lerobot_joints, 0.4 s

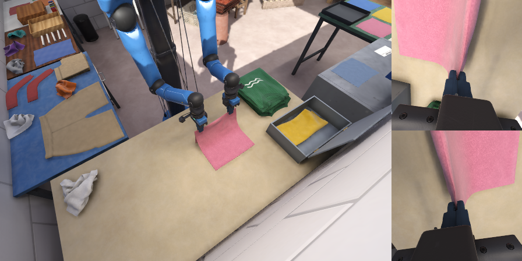R joints -15 9 106 -2 -109 -75, 491 -116 946, 11 0 -99, 99 -2 11, 4. L joints -17 10 105 -2 -108 -75, 493 99 946, 12 -1 -99, -99 2 -12, 4. Torso joints 756. Base. Camera 940 -389 1792, -46 25 -85, 56 83 -6
{"right_j1.pos": -14.6, "right_j2.pos": 9.2, "right_j3.pos": 105.6, "right_j4.pos": -1.9, "right_j5.pos": -108.5, "right_j6.pos": -75.0, "right_grip.pos": 5, "left_j1.pos": -16.6, "left_j2.pos": 9.9, "left_j3.pos": 104.7, "left_j4.pos": -1.7, "left_j5.pos": -107.9, "left_j6.pos": -75.1, "left_grip.pos": 5, "t1.pos": 756.4, "forward.pos": 0.0, "left.pos": 0.0, "turn_left.pos": 0.0}

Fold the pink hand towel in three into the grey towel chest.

{"right_j1.pos": -14.9, "right_j2.pos": 13.9, "right_j3.pos": 108.4, "right_j4.pos": -4.6, "right_j5.pos": -107.8, "right_j6.pos": -75.2, "right_grip.pos": 0, "left_j1.pos": -15.3, "left_j2.pos": 14.6, "left_j3.pos": 107.3, "left_j4.pos": -3.3, "left_j5.pos": -106.9, "left_j6.pos": -78.1, "left_grip.pos": 0, "t1.pos": 756.4, "forward.pos": 0.0, "left.pos": 0.0, "turn_left.pos": 0.0}
